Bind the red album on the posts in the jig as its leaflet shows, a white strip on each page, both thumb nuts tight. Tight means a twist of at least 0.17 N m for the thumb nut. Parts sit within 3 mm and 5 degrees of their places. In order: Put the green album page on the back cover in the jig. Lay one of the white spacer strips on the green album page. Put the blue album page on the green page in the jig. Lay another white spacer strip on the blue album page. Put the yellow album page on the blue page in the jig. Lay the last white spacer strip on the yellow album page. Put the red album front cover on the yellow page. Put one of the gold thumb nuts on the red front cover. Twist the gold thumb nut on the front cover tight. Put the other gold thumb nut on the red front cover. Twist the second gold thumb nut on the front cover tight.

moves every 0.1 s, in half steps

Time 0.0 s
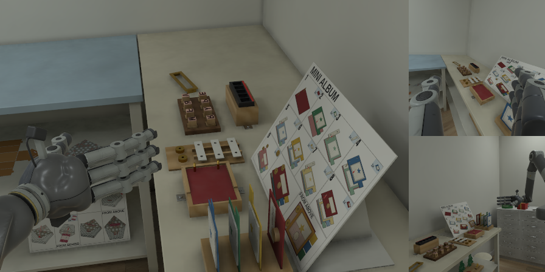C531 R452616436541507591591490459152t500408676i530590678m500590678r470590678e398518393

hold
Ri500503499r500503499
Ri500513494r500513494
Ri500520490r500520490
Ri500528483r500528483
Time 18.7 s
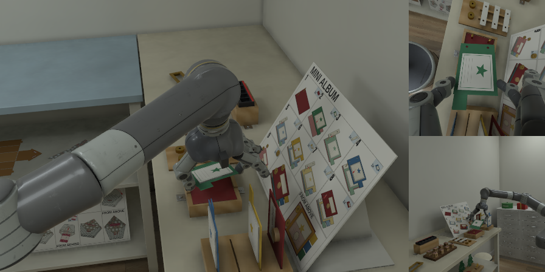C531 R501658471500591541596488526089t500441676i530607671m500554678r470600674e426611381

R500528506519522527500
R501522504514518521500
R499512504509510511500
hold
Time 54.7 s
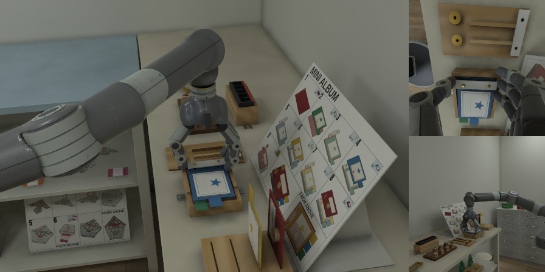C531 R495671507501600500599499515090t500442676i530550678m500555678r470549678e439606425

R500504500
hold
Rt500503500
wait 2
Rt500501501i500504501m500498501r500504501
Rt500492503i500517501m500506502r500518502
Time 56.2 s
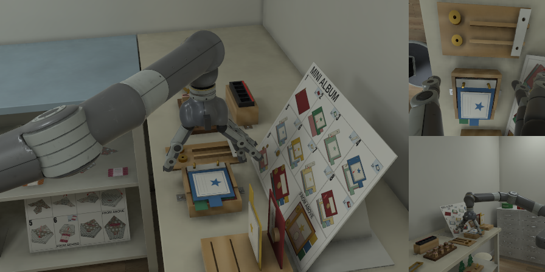C531 R495671507501600500599499515152t500407676i530623659m500590678r470624657e439606425

R498468485499496497500t500512500m500488500e494484492
R496452474495490494500i500502498m500489499e484468483
R492446458491482489500t500509499m500490500
R488450444486476483500t500507499m500489499
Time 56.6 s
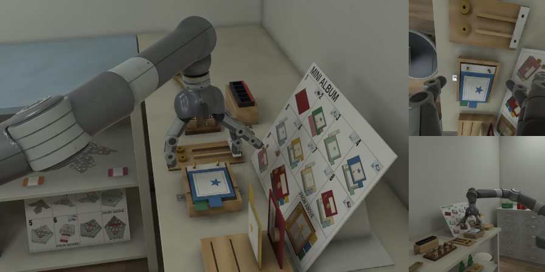C531 R494661500508600496596493526130t500421676i530622660m500575678r470625657e436600421

R483458432484468478500t500507500m500488500
R481464425482462476500t500507500m500496500e457450430
R480468423480460475500t500507499m500496500e452456426
R483470421480462475500t500507499e445458427
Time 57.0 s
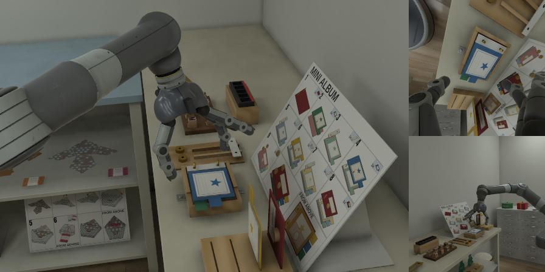C531 R490653483530595488582481553114t500429676i530622660m500566678r470625657e426588406

R483472421480462475500t500498500i500502498m500493500r500498501e440460425
R486476422479460475500t500499500i500503497m500499500r500500499e436466424
R490480426479460473500m500499500r500501500e435476425
R495484429481462473500t500505500i500502498m500496500r500499501e435486425
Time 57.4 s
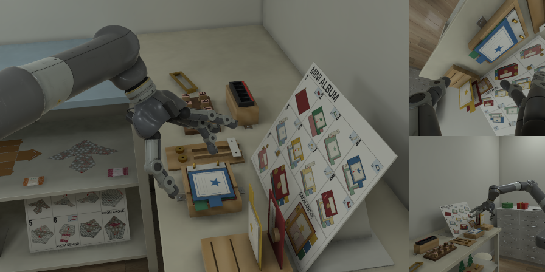C531 R488648467553584487557476579111t500429676i530621660m500563678r470625657e412582388

R500486431480462475500i500505496m500501500r500501500e435496425
R507488431480462475500e435506425
R508490433481462473500e432516422
R506492433481462473500i500501499e429526419
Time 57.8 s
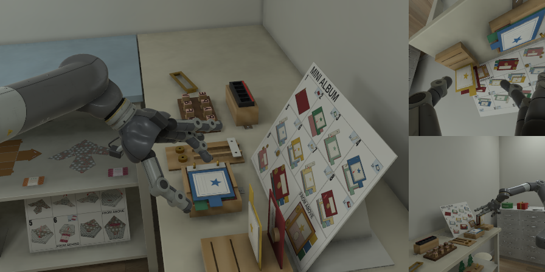C531 R490645452571570494526481595107t500433676i530625657m500564678r470625657e397583371

R506492433479460473500e425536418
R508492433481462473500
R507492435482464476500
R507494444484468478500
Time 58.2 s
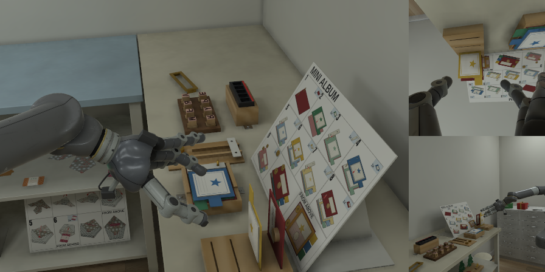C531 R491643438583556507495494600107t500433676i530625657m500564678r470625657e379592354

R506496454487472481500
R504496468491482487500
R500498485498492493500
hold
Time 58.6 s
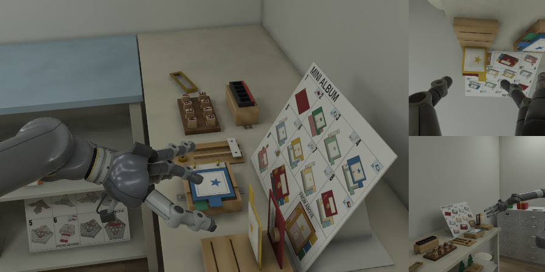C531 R492642432586550515483500599107t500433676i530625657m500564678r470625657e370599347

hold
hold
B504500500
B516500500
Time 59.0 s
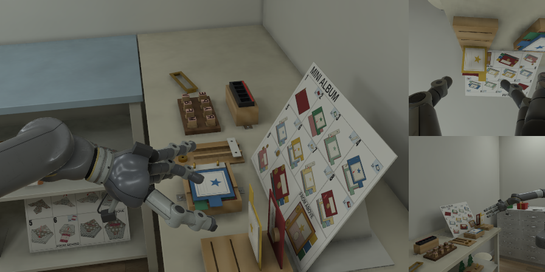C531 R493642432586549515484499599107t500433676i530625657m500564678r470625657e370600347

B528500500
B532500500
B524500500
hold
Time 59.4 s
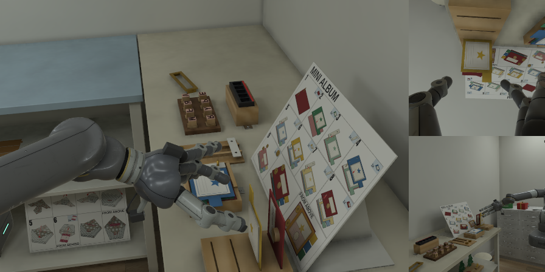C531 R505643432585550515484499599107t500433676i530625657m500564678r470625657e382600347

hold
hold
hold
R514516502
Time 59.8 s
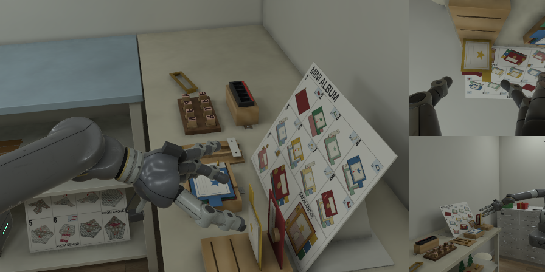C531 R505643432586549515484499599107t500433676i530625657m500564678r470625657e382600347

R524528503
R534540506
R534542506
R532540506
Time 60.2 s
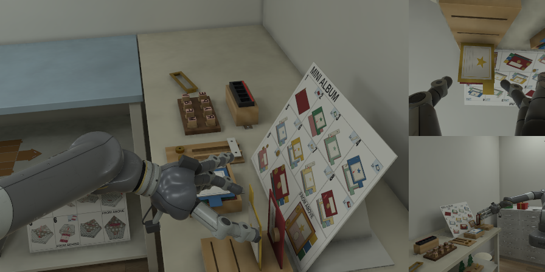C531 R512651433586550515484499599107t500433676i530625657m500564678r470625657e390603347

R530536505
R522526503
R514516502
hold
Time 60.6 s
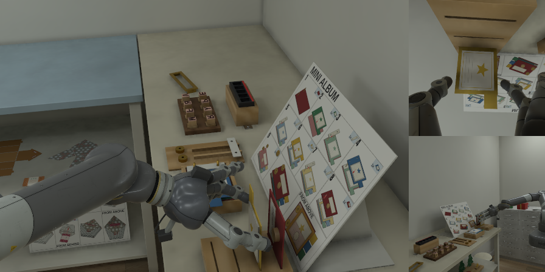C531 R516656434586550515484499599107t500433676i530625657m500564678r470625657e396607348

R502502501
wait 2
Rt500504500m500496500
Rt500508500m500497500
Rt500504500i500498502m500494500r500498501
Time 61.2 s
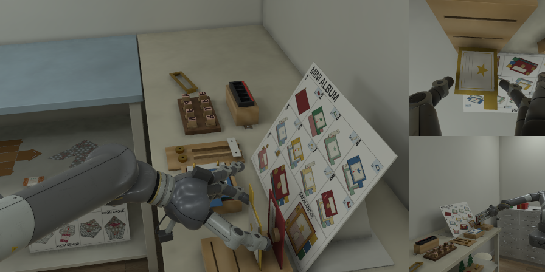C531 R517657434586550515484499599100t500437676i530625657m500561678r470625657e396607348

Rt500501500i500500499m500497500r500499500
Rt500506500m500495500r500501499
Rt500502500i500500499m500495500
Rt500503500m500495500
